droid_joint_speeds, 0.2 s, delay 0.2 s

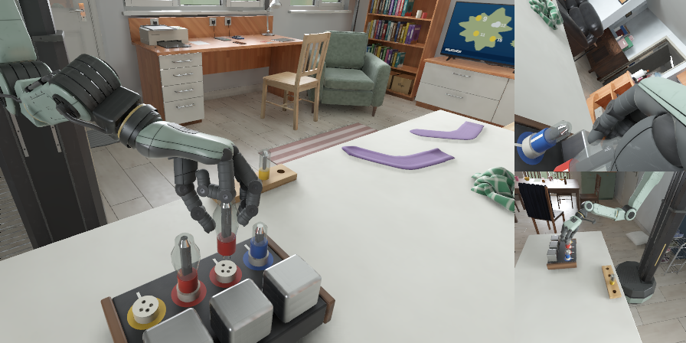R joints -21 21 88 29 -57 -54, 691 335 176, 42 15 -89, 36 88 32, 33, tips 19 28 148, 31 79 150, 8 83 150, -13 52 68. Torso joints 724. Camera 1057 199 479, -77 39 -50, 43 90 4

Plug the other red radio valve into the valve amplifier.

[0.01, -0.01, -0.01, 0.01, 0.01, -0.02, 0.84, -0.004, -0.025, 0.010, -0.002, 0.013, 0.000, 0.001, 0.015, 0.005, 0.000, 0.000, 0.000, 0.000]
